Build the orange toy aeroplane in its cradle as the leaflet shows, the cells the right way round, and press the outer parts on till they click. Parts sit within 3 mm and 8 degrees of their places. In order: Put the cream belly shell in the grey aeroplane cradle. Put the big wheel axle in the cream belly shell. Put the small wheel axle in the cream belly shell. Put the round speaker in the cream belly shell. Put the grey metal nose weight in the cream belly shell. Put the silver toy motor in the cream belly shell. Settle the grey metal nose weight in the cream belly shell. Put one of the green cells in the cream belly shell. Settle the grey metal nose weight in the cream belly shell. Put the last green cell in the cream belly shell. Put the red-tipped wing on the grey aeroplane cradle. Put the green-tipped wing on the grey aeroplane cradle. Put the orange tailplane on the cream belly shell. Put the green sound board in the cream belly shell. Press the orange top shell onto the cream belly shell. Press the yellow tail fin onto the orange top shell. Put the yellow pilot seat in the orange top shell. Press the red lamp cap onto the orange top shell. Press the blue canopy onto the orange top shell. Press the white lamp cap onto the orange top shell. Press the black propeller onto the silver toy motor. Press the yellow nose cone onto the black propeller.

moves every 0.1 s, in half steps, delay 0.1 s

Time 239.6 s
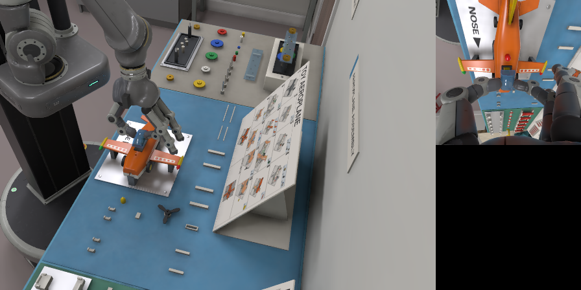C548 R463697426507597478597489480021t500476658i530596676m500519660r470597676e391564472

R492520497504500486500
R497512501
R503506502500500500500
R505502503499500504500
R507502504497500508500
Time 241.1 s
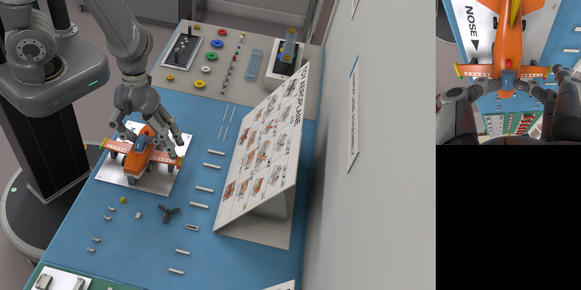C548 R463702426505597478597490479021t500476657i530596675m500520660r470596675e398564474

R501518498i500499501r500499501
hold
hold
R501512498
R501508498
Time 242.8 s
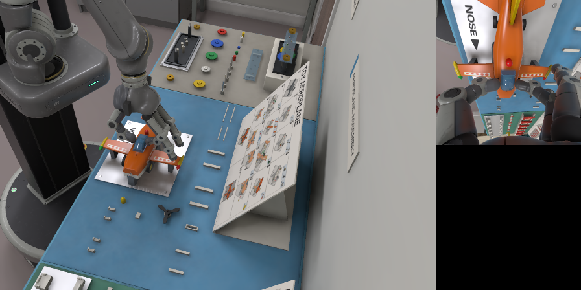C548 R462702425505597478597490480027t500472658i530595676m500523661r470595676e398564474

Ri500518490m500501500r500517491
Ri500520488r500517490
Ri500518488r500516489
R500496500i500513490r500511492
R500490500i500509493r500511491
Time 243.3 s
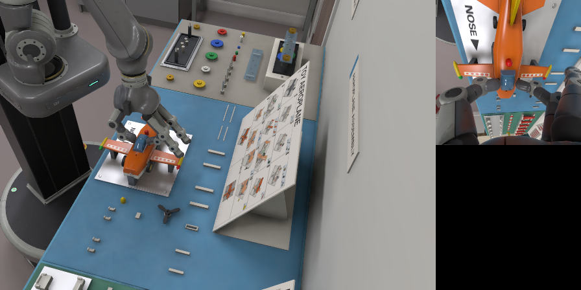C548 R463702426505597478597490480027t500474658i530619662m500524661r470617663e397564473

R500482500
R501476503500504500500i500503498
R508456513504522501500r500502498
R520440528509542501500
R533446548512562500500i500501499
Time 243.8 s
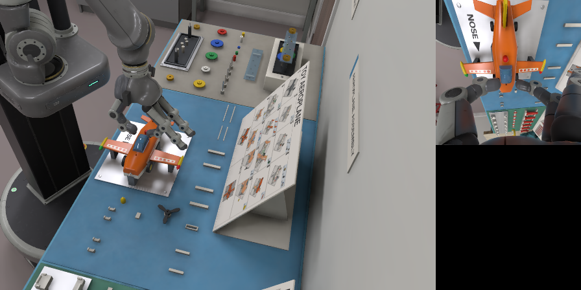C548 R464693428503598480594490468027t500474658i530624658m500524661r470624658e391564472

R543464566514576500500
R549478575516580498500
R550484573515582495500i500502498
R552488567513584494500
R554492564512584493500
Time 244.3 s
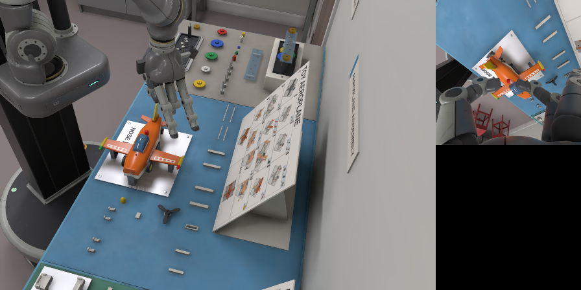C548 R476685446496600493548496412027t500474658i530623659m500524661r470624657e397564475

R555496562508584491500e531506525
R552500563505586492500
R553504566503590492500
R553506561502588494500
R554510559501584496500
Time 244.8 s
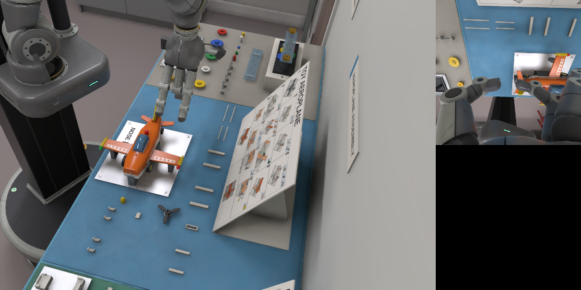C548 R491685463500600500467500406027t500474658i530623659m500524661r470624657e406566482

R556512560499584494500
R563518560498584496500
R570522560498582499500e564536573
R584528555497572501500e580550583
R597532549494562501500
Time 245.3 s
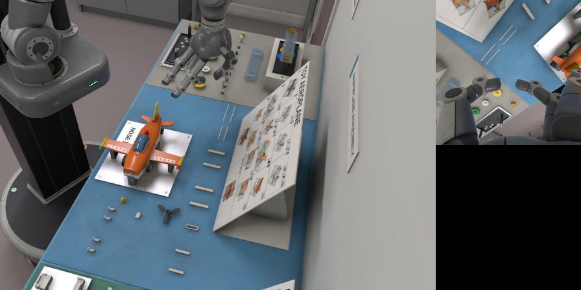C548 R511690482500600497407499464027t500474658i530623659m500524661r470624657e425576502

R607534537494552501500
R613536531494542501500
R616534528494538498500
R614532527493538496500
R605532526494534494500
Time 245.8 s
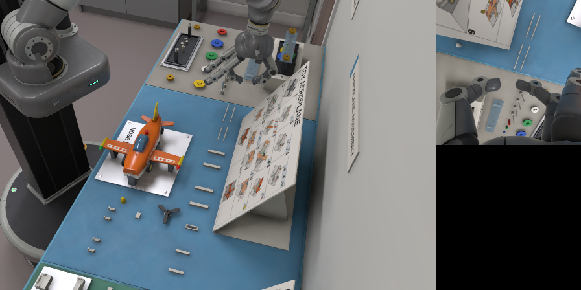C548 R542700491496599490400496507027t500474658i530623659m500524661r470624657e452601515

R596536522495528492500
R581536512494516494500
R564536504496504495500
R555538496498496496500
R552538491498492496500
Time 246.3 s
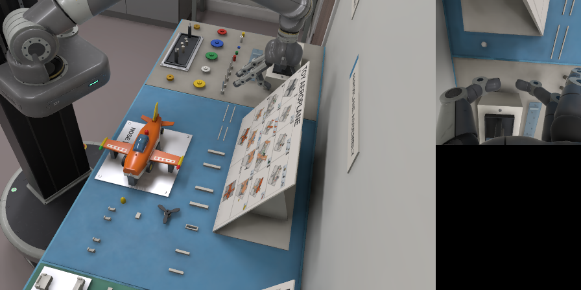C548 R561709495497599487402499521027t500474658i530623659m500524661r470624657e466620514

R549538484499488497500
R542538475501490498500
R532530461502496497500
R522520455503502495500
R510508459502504494500
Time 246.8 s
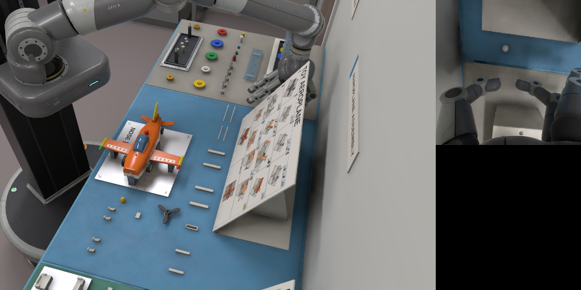C548 R572719489498599486401500515027t500474658i530623659m500524661r470624657e475636505

R504502469501506496500
R501498484501504498500
hold
hold
hold
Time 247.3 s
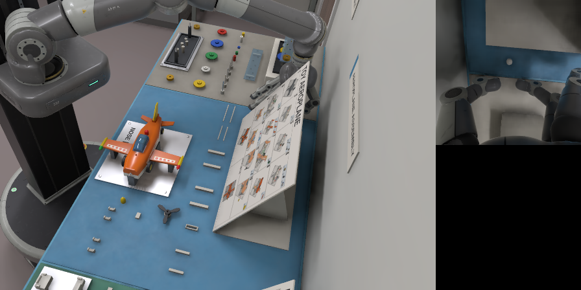C548 R573720484500599487402502519027t500474658i530623659m500524661r470624657e476636502

R498500489500502500500t500501500i500502498m500497499
R497502479500506500500t500505498i500499500m500491496r500496504
R495504475500510500500t500502499i500502498m500496498r500500501
R493506474499512502500t500506498i500499500m500491496r500495504
R493508474498512503500t500500501i500505495m500500501r500501499
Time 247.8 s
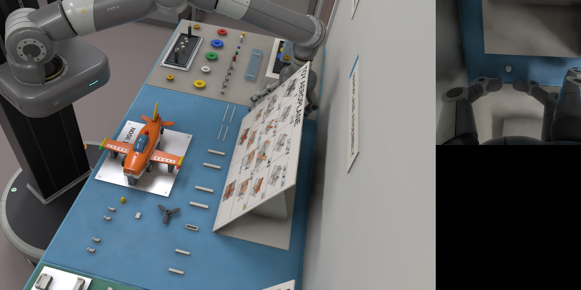C548 R572721480499599487403502524019t500476657i530620661m500518658r470623658e476635501

R494508477498514503500t500503499i500502498m500495499r500499500
R495508482498514503500t500499501i500509492m500505503r500503497
R496506488498510503500t500499501m500505502r500505496
R498502492i500508493r500503497
R498500496500502500500i500503497r500505496
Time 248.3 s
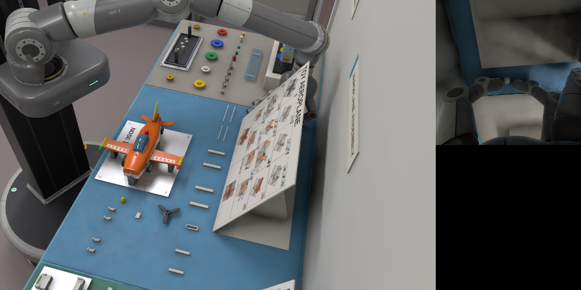C548 R571723475494599485406500535019t500477657i530624658m500519659r470619662e478639498

Rr500505495
R500500500i500499500r500505496
Rt500505500m500496500r500505496
hold
Rt500505500m500495500
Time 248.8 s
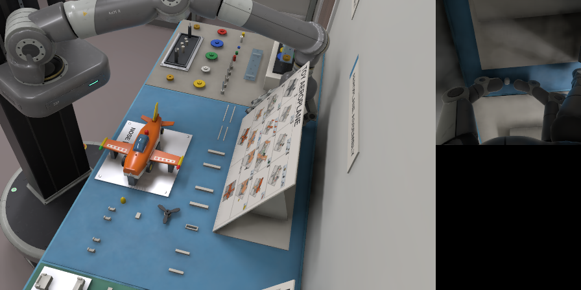C548 R571723474494599486406500535018t500478658i530624657m500519660r470622659e478639498

Rt500504500m500495500
Rt500503500m500495500
Rt500503500m500495500
Rt500504500m500495500
Rt500504500m500495500
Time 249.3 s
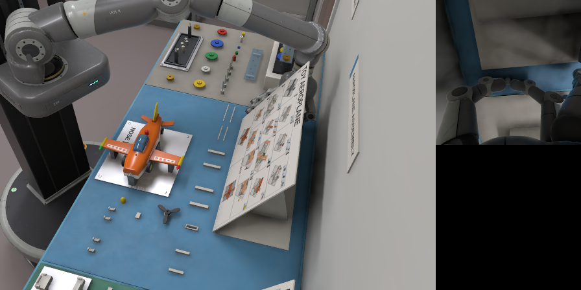C548 R571723474494599486406500535005t500484658i530624657m500512660r470625657e478639498

Rt500500499m500498499
Rt500503497i500499502m500494496r500497503
Rt500505496i500496504m500490494r500493506
Rt500507495i500493506m500489493r500493506
Rt500508496i500493506m500488494r500492506
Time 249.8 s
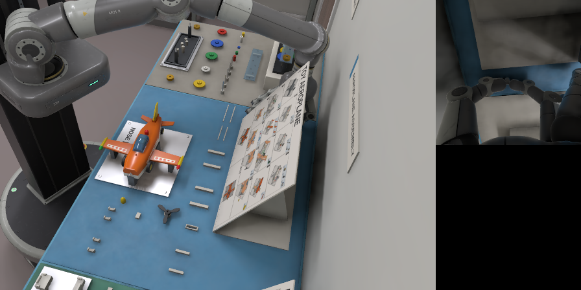C548 R571723474494599486406500535005t500484658i530621660m500511660r470619662e478639498

R503496507501494498500i500492506r500492506
R505490515502490497500i500492506r500492506
R507488522501488496500i500492506m500488493r500492506
R509490527501484496500i500492505r500492505
R505494532502484497500i500492505r500493505
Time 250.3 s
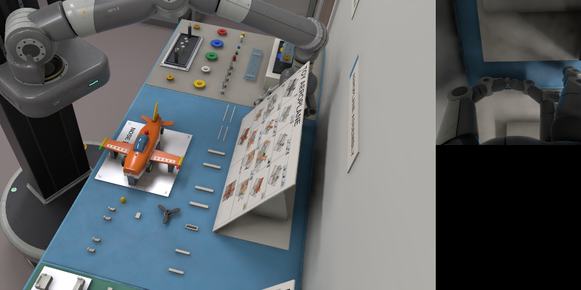C548 R572721478498599486404502527004t500484658i530611668m500511660r470611668e477637500

R504494534501486498500i500492505r500494504
R502494537500488500500i500492505r500495503
R498492539499490502500i500492504r500499500
R490486541496492502500i500495502
R481478540r500498501
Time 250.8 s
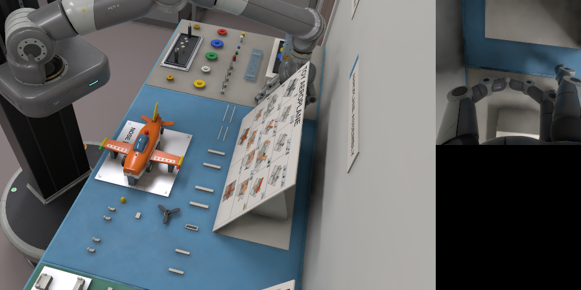C548 R572718489499599486401501515004t500484658i530598675m500511660r470604672e475635505

R466466533499504502500i500497501r500496502
R454456523501508503500
R447456511502508501500
R444456502503508499500i500498501r500497501
R438458493504504501500
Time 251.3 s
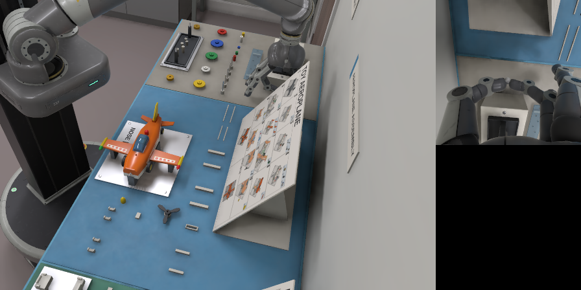C548 R561709495499599486402501519004t500484658i530595676m500511660r470600674e467623513

R432462487505496503500r500497501
R432468484506488506500r500496502
R428474482506478506500
R418476475504466505500
R404474471504456505500
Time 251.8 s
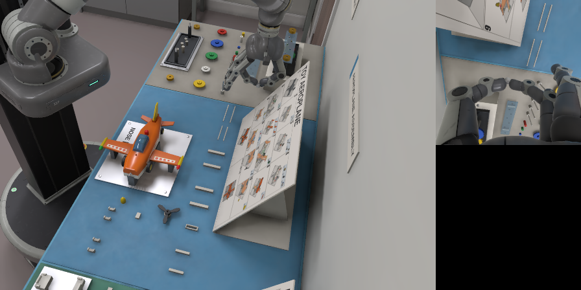C548 R540700490498600492400498503004t500484658i530594676m500511660r470595676e450598514

R397470464503450502500
R394468457504444501500
R396468451504438501500
R401470447503434499500
R408474443501428498500
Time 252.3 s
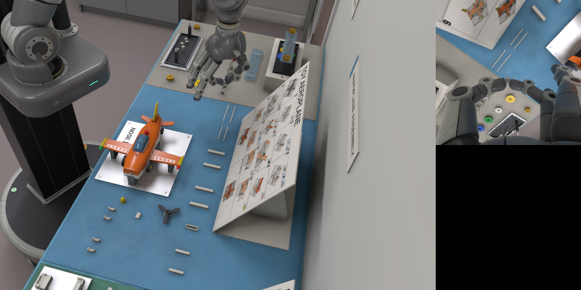C548 R514692480503600495410500456004t500484659i530594676m500511660r470595677e430578503

R413476439498424499500
R421482434497422501500
R427486433497420501500
R432488432498422499500
R437488432497424498500
